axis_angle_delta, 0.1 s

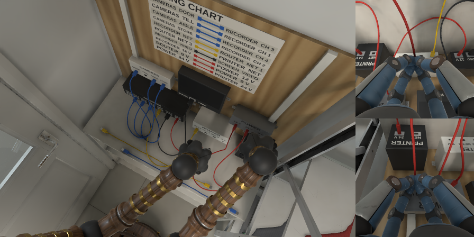R 814 -304 249, 47 1 -88, 61 72 33, 0, tips 0 -7 179, 9 1 180, -1 9 180, -10 1 180. L 700 -115 180, 47 -3 -88, -58 74 -33, 0, tips 0 9 179, 9 0 180, 0 -9 179, -9 0 180. Base. Camera 409 -166 1264, 33 17 -93, 48 -88 0

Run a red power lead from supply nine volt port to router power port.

right position: 0.9 0.1 0.1; rotation: -0.26 -0.96 0.06 0.1; thumb: 0.0 3.2 -2.4; index: -4.4 0.0 -3.8; middle: 0.0 -4.4 -3.8; ring: 4.6 -0.1 -3.9
left position: 0.1 0.0 0.0; thumb: 0.0 -3.1 -2.4; index: -4.4 0.0 -4.0; middle: 0.0 4.4 -3.9; ring: 4.5 0.0 -4.0
base: 0.0 0.0 0.0
